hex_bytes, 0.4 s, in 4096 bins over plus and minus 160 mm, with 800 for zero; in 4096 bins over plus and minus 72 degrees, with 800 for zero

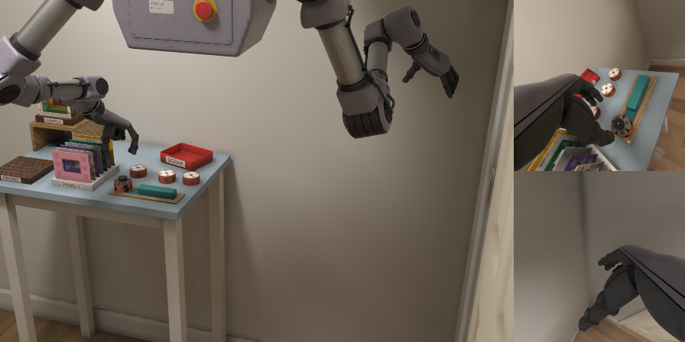R 464 475 1684, -1 87 48, 98 10 -17, 96, tips 15 -12 123, 26 105 124, 5 106 125, -16 106 122, -40 102 103. L -385 694 1709, 0 100 0, -78 0 -63, 61, tips 15 -10 125, 24 -85 125, 5 -85 125, -11 -40 66, -27 -38 59. Base. Camera 816, 0 40 92, 100 -1 0

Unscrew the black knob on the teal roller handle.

8008008008008008000008008008008008008008008008008008008008008008008128088EC7FA7F8BD876E8017E97FE7FC81C80080081C801800800814801803813800800800
